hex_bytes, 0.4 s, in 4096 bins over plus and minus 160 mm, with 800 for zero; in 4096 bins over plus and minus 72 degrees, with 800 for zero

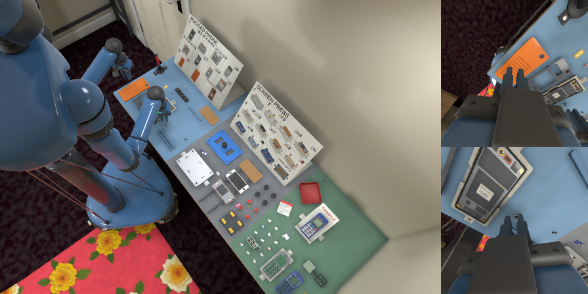R -286 1355 751, 0 100 0, 100 0 -1, 15. L -491 1316 985, 0 100 0, 96 0 -30, 12. Base. Camera 1407, 0 92 40, 100 0 0

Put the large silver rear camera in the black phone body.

7CC7FE86480280477BD84800800800800800800E06800800800
